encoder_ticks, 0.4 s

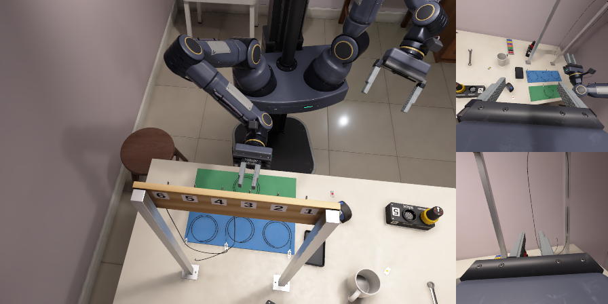R joints 30 43 41 120 9 -82 132, 601 -244 1113, 96 -28 11, -27 -96 -4, 27. L joints 44 -16 43 107 34 47 141, 446 147 1248, 64 -49 -60, -42 -87 26, 110. Torso joints 534. Base. Camera 979 -308 1957, -50 2 -87, 8 100 -3
2389,2532,2520,3411,2150,1114,3544,27,2550,1861,2540,3268,2439,2579,3649,110,534,0,0,2048

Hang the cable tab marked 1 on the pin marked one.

2371,2626,2504,3470,2243,1066,3533,27,2549,1861,2540,3268,2439,2579,3649,110,534,0,0,2048
